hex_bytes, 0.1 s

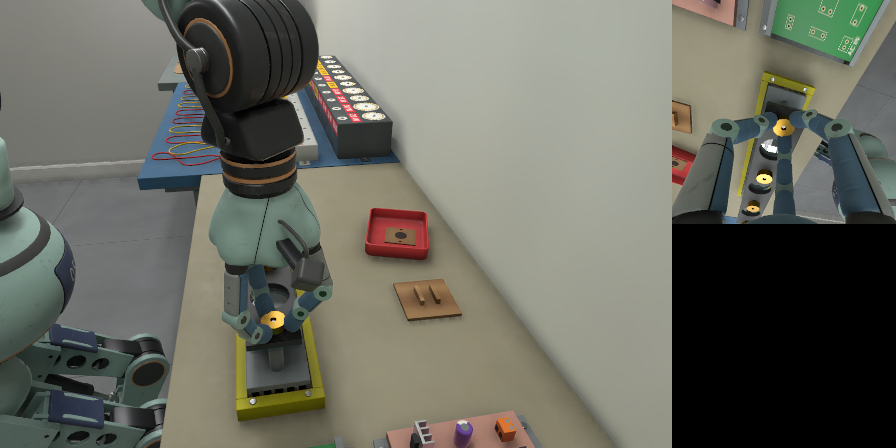R -58 314 331, 1 100 0, -100 1 4, 18, tips 0 -17 146, 15 7 146, -15 9 146. Base. Camera 414, 1 52 85, 100 -1 0

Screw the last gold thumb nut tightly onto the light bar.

7FB7FA800801802978DD98007C880E84581B8147C7828814800800800
